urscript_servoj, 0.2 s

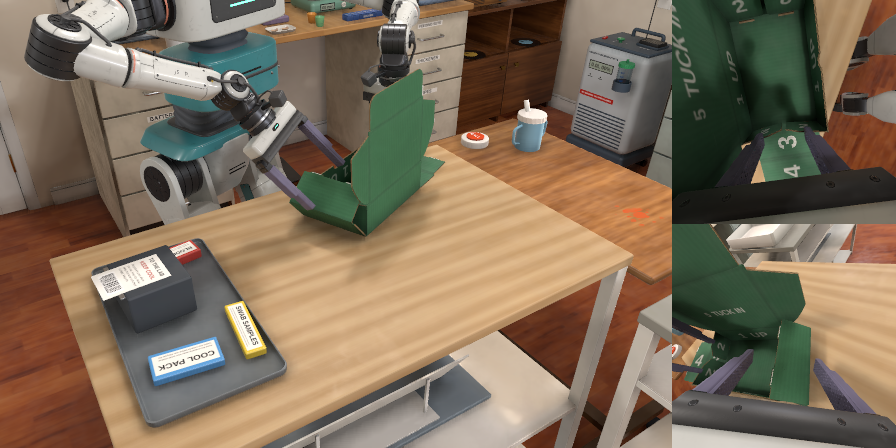R joints 98 59 -124 129 35 -39 102, 469 -148 109, 55 37 -75, 6 -91 -41, 110. L joints 76 28 -85 93 78 -89 -23, 472 107 81, 1 0 -100, -100 -4 -1, 73. Torso joints 369. Base. Camera 1142 -991 695, -51 67 -54, 80 60 -1
servoj([1.7073, 1.0265, -2.1605, 2.2481, 0.6172, -0.6780, 1.7750]) # right
rq_move(35) # right
servoj([1.3332, 0.4900, -1.4870, 1.6258, 1.3532, -1.5506, -0.4035]) # left
rq_move(109) # left
set_torso([0.369])
set_base([0.000, 0.000, 0.0000])

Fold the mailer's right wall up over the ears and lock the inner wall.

servoj([1.7068, 1.1992, -2.1971, 2.1909, 0.7366, -0.3875, 1.6202]) # right
rq_move(115) # right
servoj([1.3170, 0.4829, -1.4986, 1.6125, 1.3462, -1.5349, -0.4076]) # left
rq_move(108) # left
set_base([0.000, 0.000, -0.0001])
